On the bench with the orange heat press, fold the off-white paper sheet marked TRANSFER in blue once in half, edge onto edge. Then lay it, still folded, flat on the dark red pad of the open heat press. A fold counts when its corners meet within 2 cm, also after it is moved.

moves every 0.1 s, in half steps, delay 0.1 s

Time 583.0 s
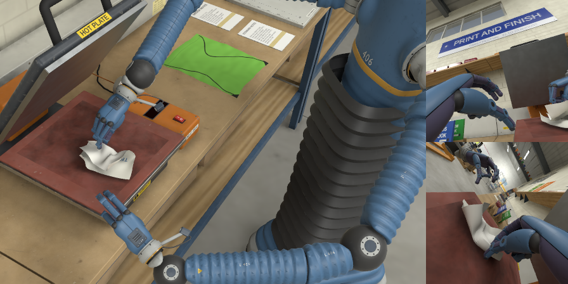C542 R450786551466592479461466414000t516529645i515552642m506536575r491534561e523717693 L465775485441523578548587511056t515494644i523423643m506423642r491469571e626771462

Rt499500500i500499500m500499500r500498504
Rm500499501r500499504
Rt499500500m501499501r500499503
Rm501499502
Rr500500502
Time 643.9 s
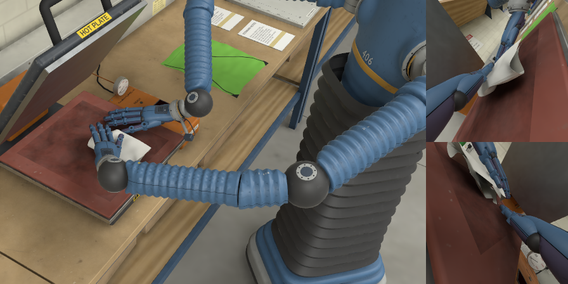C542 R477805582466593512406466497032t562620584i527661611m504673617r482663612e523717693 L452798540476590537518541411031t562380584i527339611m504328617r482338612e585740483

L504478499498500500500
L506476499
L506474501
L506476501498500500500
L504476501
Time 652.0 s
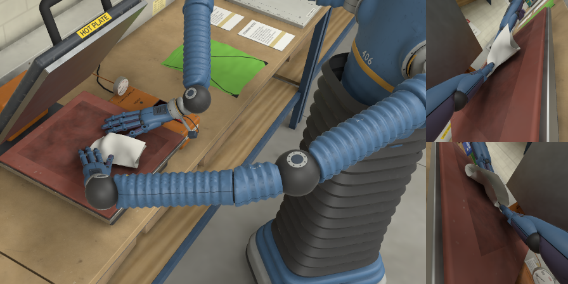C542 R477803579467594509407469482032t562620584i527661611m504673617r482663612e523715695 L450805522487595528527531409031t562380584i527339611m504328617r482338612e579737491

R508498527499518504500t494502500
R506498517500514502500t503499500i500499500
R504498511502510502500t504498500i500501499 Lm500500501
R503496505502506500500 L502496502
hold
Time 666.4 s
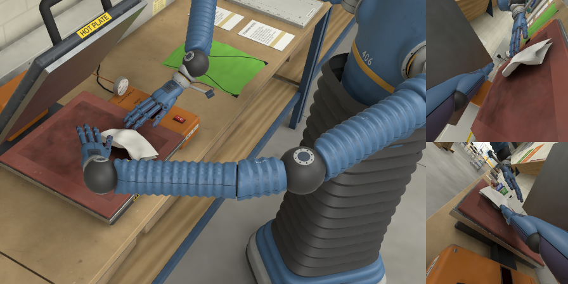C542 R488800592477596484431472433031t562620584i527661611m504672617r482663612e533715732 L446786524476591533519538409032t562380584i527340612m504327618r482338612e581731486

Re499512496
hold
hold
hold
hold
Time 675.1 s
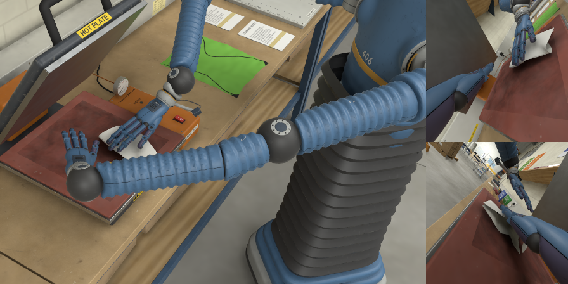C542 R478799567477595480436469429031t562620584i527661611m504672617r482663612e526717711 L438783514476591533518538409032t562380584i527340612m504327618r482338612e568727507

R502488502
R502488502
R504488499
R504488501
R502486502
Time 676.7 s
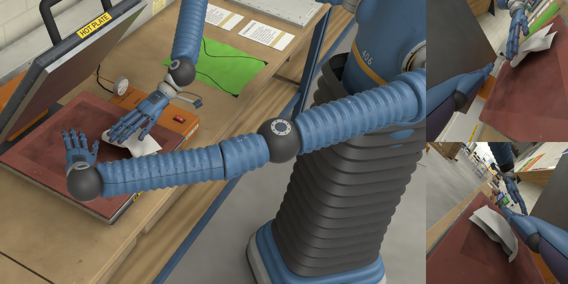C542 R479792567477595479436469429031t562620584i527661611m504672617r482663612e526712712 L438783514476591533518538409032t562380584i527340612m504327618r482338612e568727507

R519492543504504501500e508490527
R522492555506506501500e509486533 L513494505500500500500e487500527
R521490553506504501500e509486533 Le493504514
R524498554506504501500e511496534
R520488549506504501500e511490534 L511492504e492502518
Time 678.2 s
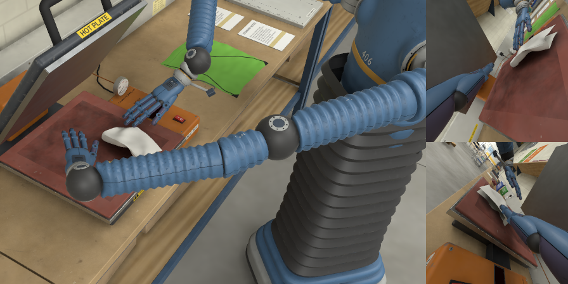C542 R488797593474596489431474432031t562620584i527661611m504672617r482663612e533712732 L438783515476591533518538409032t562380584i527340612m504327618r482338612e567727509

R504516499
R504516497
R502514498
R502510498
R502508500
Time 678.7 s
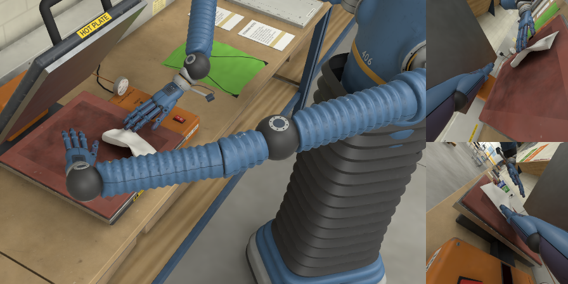C542 R488802593474596489431474432032t562620584i527661611m504673617r482663612e533715731 L438783515476591533518538409032t562380584i527340612m504327618r482338612e567727509

R504506499
R504506499i501499500
R502506500
R502504500i501497502m500499501
Ri500497503
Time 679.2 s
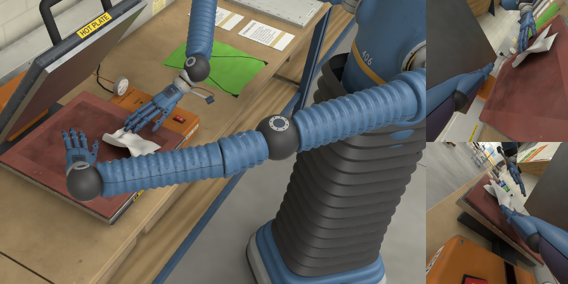C542 R488804593474596489432473432033t562620584i527663608m504673616r482663612e533717731 L438783515476591533518538409032t562380584i527340612m504327618r482338612e567727509

Ri500497504
Ri500497504m500498502
Ri499496505
Rm500498503
Ri499496505
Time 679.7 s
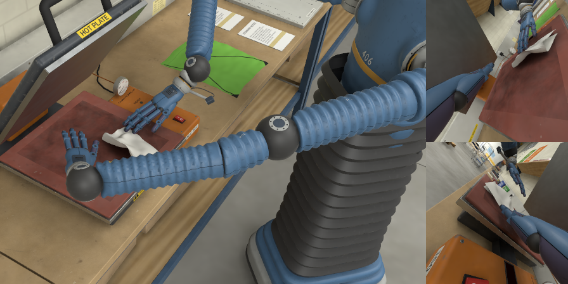C542 R488804593473596488432473432032t562620584i527662609m504673617r482663612e533717731 L438783515476591533518538409032t562380584i527340612m504327618r482338612e567727509

hold
Ri499496505
Ri499495505m501498502
hold
Ri499495505m501497502
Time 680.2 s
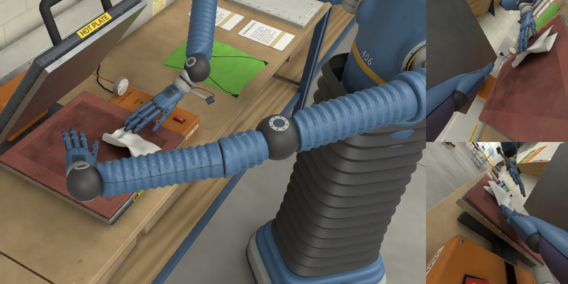C542 R488804593473596488432473432031t562620584i527661611m503672618r482663612e533717731 L438783515476591533518538409032t562380584i527340612m504327618r482338612e567727509

Rm502498502
Ri499497504
hold
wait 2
R502496500m502498502
R502490500
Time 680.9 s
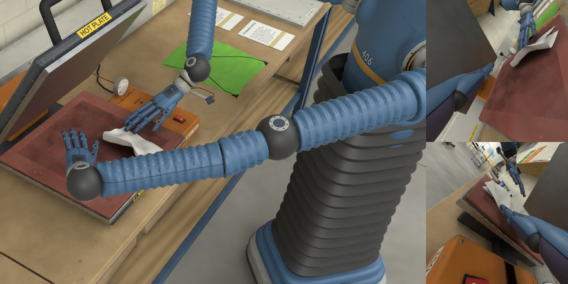C542 R488804593473596488432473432031t562620584i527660612m504672617r482663612e533718731 L438783515476591533518538409032t562380584i527340612m504327618r482338612e567727509

R502486498
R502484498i499499501
R504482499m499501499
R504480499i500503497m499502498
R504478501i501503497
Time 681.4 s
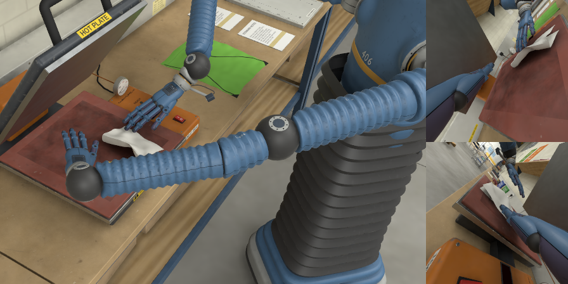C542 R488800593474596489431474432030t562620584i526659614m505671618r482663612e533715731 L438783515476591533518538409032t562380584i527340612m504327618r482338612e567727509

R502476502e497480496
R502474502500500498500e500482498 Le495504515
R505476505e501486504
R504476520498502498500 Le492500522
R505484536497504496500
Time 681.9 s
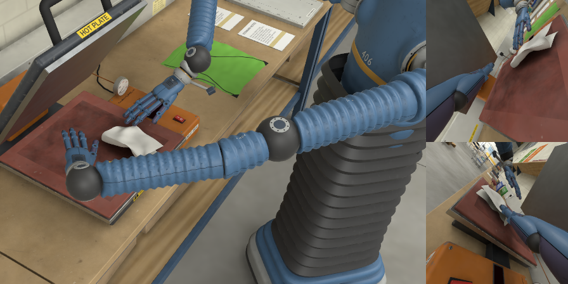C542 R488795595475596489431474433031t562620584i527661611m505672617r482663612e534710734 L438783514477591533518538409032t562380584i527340612m504327618r482338612e568727508

R506486546497506496500
R506492550499508496500
R506494550499506496500
R504492546500506498500
R504494528500504498500
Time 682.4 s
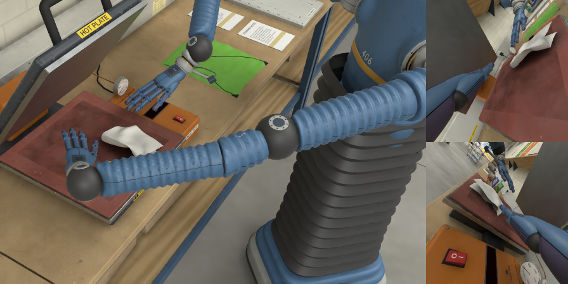C542 R489793608477597488426475437031t562620584i527661611m505672617r482663612e540710746 L438783515476591533518538409032t562380584i527340612m504327618r482338612e567727510

R504496507
hold
hold
R500486480498496502500
R496476460496492503500
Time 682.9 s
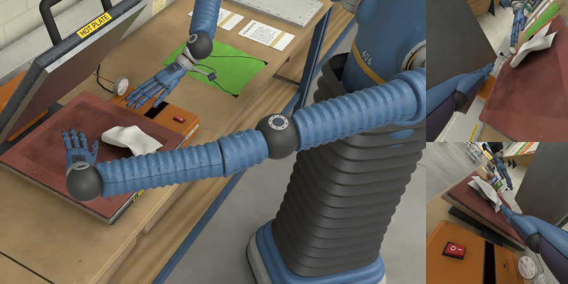C542 R489793608478597488426475437031t562620584i527661611m505672617r482663612e540709746 L438783515476591533518538409032t562380584i527340612m504327618r482338612e567727510

R496476450496490503500
R495480448496490501500
R497488446496490501500e476496454
R500494443496492503500
R503500444498494502500
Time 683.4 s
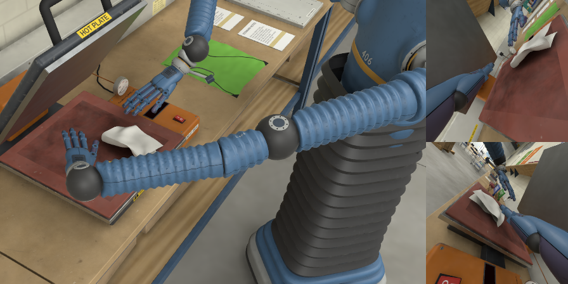C542 R487789594478596483433472432031t562620584i527661611m505672617r482663612e535708736 L438783514477591533519538409032t562380584i527340612m504327618r482338612e568727509

R503500444498494502500
R503500444498494502500
R501500445498494502500
R503502444498494502500
R501504447498494500500e483508450
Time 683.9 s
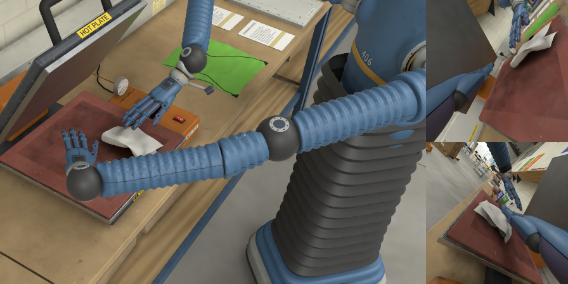C542 R487790581477595481437470429031t562620584i527661611m505672617r482663612e531710726 L438783515476591533518538409032t562380584i527340612m504327618r482338612e568727508

R501508457498496500500e485510458 Le492504520
R498510470498498502500e489514466
R500520482 Le500510500
R499514486
R499512494
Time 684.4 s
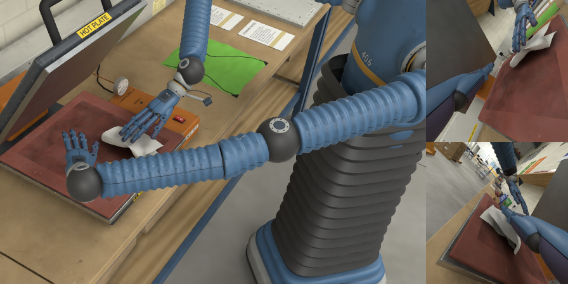C542 R486794571477595479439469427031t562620584i527661611m505672617r482663612e527713717 L438783514476591533518538409032t562380584i527340612m504327618r482338612e567727509

R500518498
R500516498
R501514496
R501514496
R501514496
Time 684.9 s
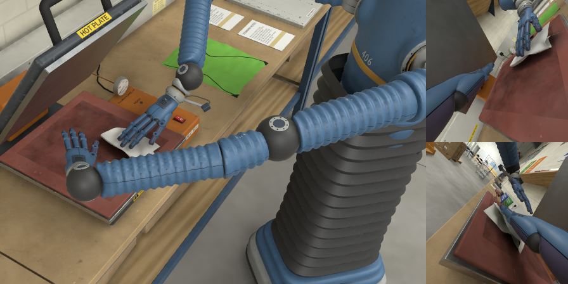C542 R486799570477595479439469427031t562620584i527661611m505672617r482663612e527717715 L438783514476591533518538409032t562380584i527340612m504327618r482338612e568727509

R502512498
R502512498
R502510498
R502508500
R502506500
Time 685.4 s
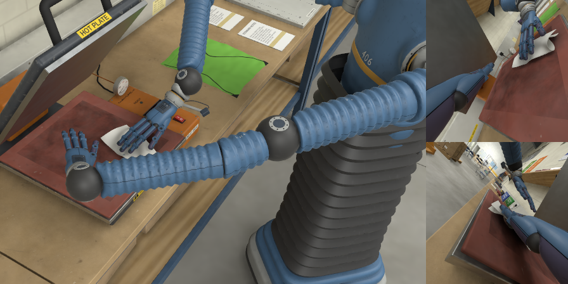C542 R485803570477595479439469427032t562620584i527662610m505672617r481663612e527720715 L438783514476591533518538409032t562380584i527340612m504327618r482338612e568727509

R502508500
R502508500i500498502
R502508500
Ri500496503
Ri499496504
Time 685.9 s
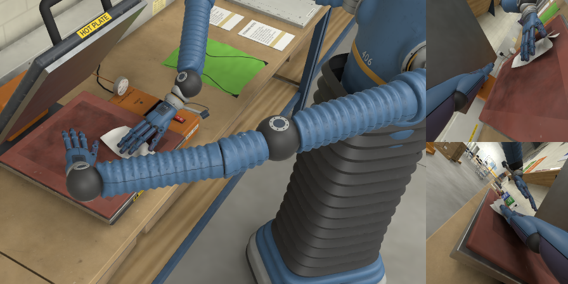C542 R485805570476595478439468428032t562620584i527662609m505673617r482663612e527722715 L438783514476591533518538409032t562380584i527340612m504327618r482338612e568727509

hold
Rm499499501
Ri499497504
Ri499496504
hold
Ri500497504
Rt500500499i500497504
hold
R504496501m501500501
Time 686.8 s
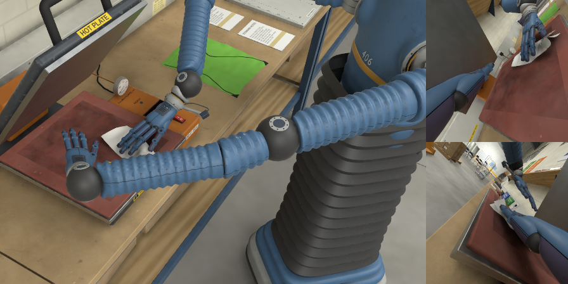C542 R485805570476595478439468428031t561621583i527661611m504672617r482663612e527722715 L438783514476591533518538409032t562380584i527340612m504327618r482338612e568727509

R502490502m501500500
R502488500t501500501
R502486500i500499502
R504484499i501500500
R504484499i500501499
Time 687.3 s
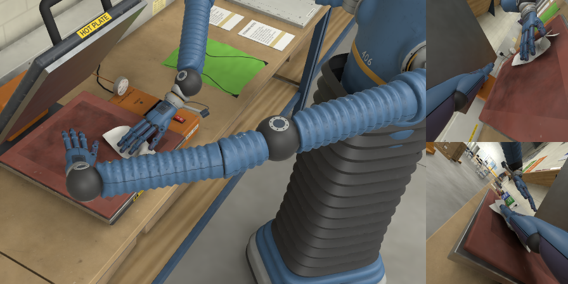C542 R485803570477595479439469427030t563620584i527659614m504672618r482663612e527720715 L438783514476591533518538409032t562380584i527340612m504327618r482338612e568727509

R502486500i500502498
R502486500i500502497
R502484500
R502484500
R502484500
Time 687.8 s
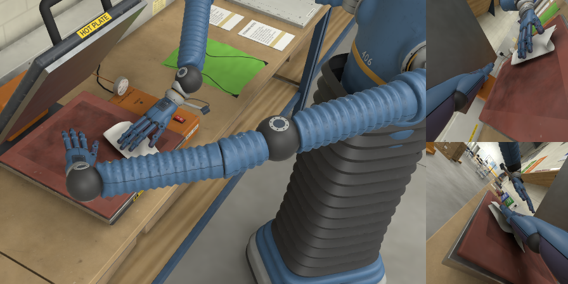C542 R485800570477595479439469427031t562620584i527660611m504672617r482663612e527717715 L438783514476591533518538409032t562380584i527340612m504327618r482338612e568727509

R502484502
R502484502
R502484500
R504484499
R504482499
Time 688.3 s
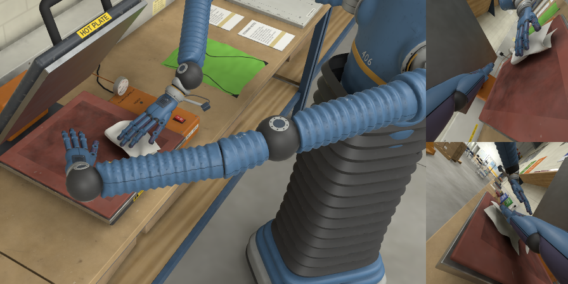C542 R485797570477595479439469427031t562620584i527661611m504672617r482663612e527716716 L438783514476591533518538409032t562380584i527340612m504327618r482338612e568727509

R502482502
R502480502e499486494
R502478502e499482494 Le493504518
R502474500
R504480501
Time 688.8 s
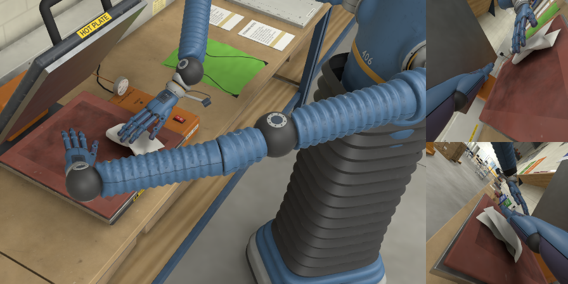C542 R485792570477595479439469427031t562620584i527661611m504672617r482663612e527711716 L438783515476591533518538409032t562380584i527340612m504327618r482338612e568727509

R504474499
R502482500
hold
hold
hold
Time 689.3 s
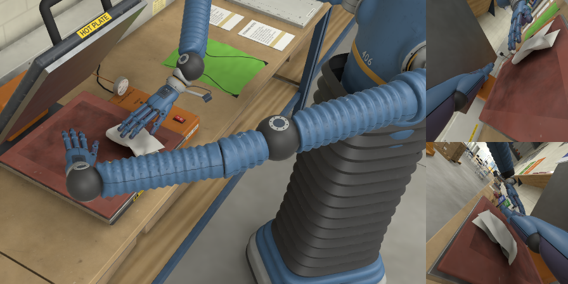C542 R486789570477595479439469427031t562620584i527661611m504672617r482663612e527709716 L438783514476591533518538409032t562380584i527340612m504327618r482338612e567727509

hold
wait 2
R518500490500504500500
R534504477500508500500
R541506469500508500500
R539504469500508500500
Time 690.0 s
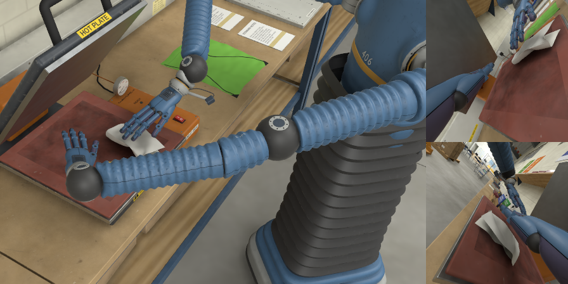C542 R490790567476595480436469430031t562620584i527661611m504672617r482663612e526712713 L438783514476591533518538409032t562380584i527340612m504327618r482338612e567727509

R537508474500510500500
R535510474500508500500
R525514483500504500500
R512520491500502502500
R505522495
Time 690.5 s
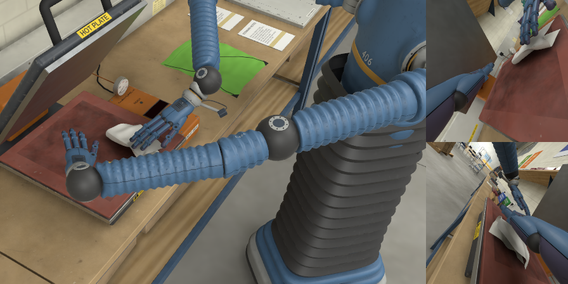C542 R497794561475595481432469434031t562620584i527661611m504672617r482663612e525718707 L438783514476591533518538409032t562380584i527340612m504327618r482338612e567727509

R504518497
R502516500
R502514500
R500514500
R500512500
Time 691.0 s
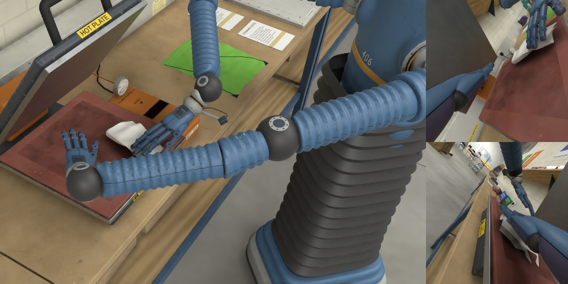C542 R497799560475595481432469434031t562620584i527661611m504672617r482663612e525722705 L438783514476591533518538409032t562380584i527340612m504327618r482338612e567727509

R502512500
R502510500
R502510500
R502508500e499502494
R502508500
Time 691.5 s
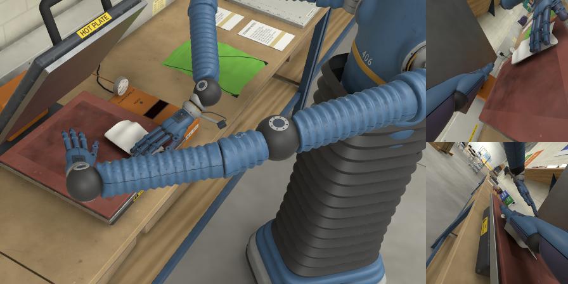C542 R497803560475595481432469434031t562620584i527661611m504672617r482663612e525723705 L438783514476591533518538409032t562380584i527340612m504327618r482338612e567727509

R502506500
R504508501
R502506502
hold
hold
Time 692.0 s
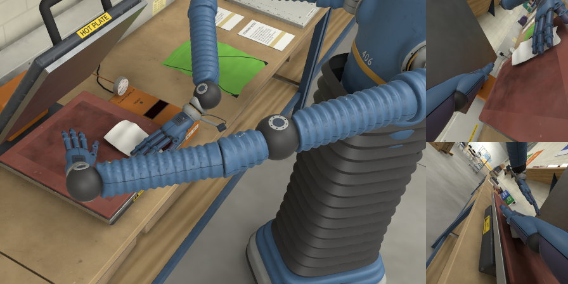C542 R497805560475595481432469434031t562620584i527661610m505672617r482663612e525724704 L438783514476591533518538409032t562380584i527340612m504327618r482338612e567727509

R502498500i500500501m499500501
Rr500499501
hold
Rm500499501
Rm500499500
Rm500499500r500499502
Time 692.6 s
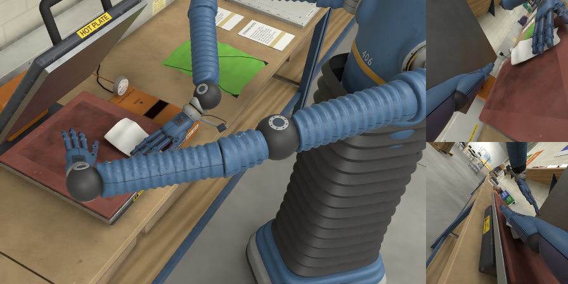C542 R497805560474595481432468434032t562620584i527661611m504674617r482663611e525725704 L438783514476591533518538409032t562380584i527340612m504327618r482338612e567727509

Rm500498501
Rm500499501r500498502
Rm500500501
Ri500499500
hold
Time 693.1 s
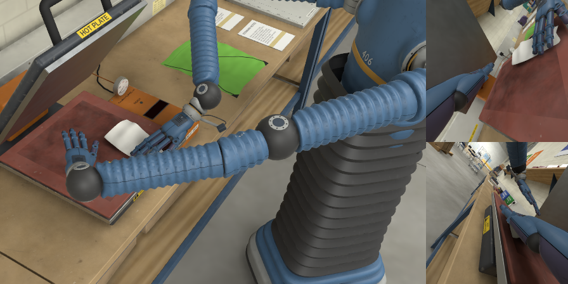C542 R497805560474595481432468434032t562620584i527661611m504673617r482663612e525725704 L438783514476591533518538409032t562380584i527340612m504327618r482338612e567727509

hold
hold
Rm500499501
Rr501498502
R502494500
R502488502
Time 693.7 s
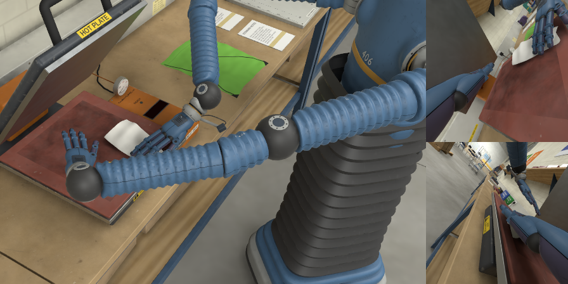C542 R497805560474595481432469434031t562620584i527660611m504673617r482662612e525725704 L438783514476591533518538409032t562380584i527340612m504327618r482338612e567727509

R502486502m500499500r500499501
R502484500r500501499
R502486500
R502486500m500501500
R502486502m500501500
